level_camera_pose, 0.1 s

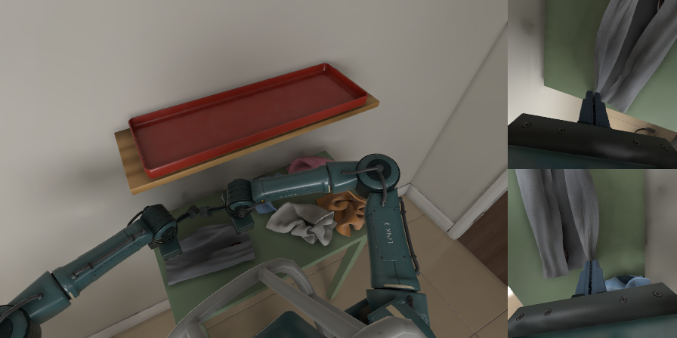R -63 755 465, -12 96 24, -43 -27 86, 2. L -241 758 395, -12 96 24, 42 27 -87, 2. Base. Camera 836, -1 75 67, 100 1 0
R484689366488596524457473586002 L440690349488596524542527413002 B500500500

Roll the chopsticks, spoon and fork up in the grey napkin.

R486687361486595528457468585003 L442687344486595529542532415003
